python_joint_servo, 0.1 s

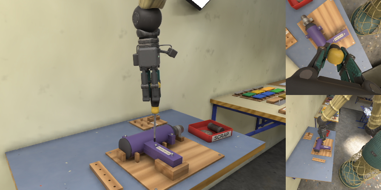R joints 149 -2 -22 121 17 -35 134, 582 -396 239, -8 -3 -100, -21 98 -1, 31. Torso joints 710. Base. Camera 344 240 411, 38 -89 -25, -92 -39 1
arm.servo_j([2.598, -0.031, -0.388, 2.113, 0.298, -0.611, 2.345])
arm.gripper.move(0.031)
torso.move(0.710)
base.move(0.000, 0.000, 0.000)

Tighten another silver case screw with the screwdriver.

arm.servo_j([2.678, 0.013, -0.333, 2.138, 0.107, -0.593, 2.056])
arm.gripper.move(0.022)
